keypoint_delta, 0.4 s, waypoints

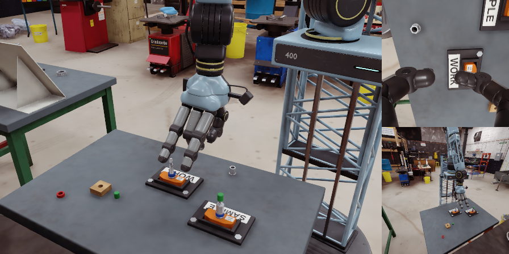R 28 402 693, -5 100 -3, -56 -6 -83, 26, tips 0 -26 158, 30 124 157, 0 23 161, -30 122 159. Camera 1353, -1 46 89, 100 2 0

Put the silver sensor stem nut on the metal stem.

R535515514480500499548501494t500500500i500500500m500500500r500504496
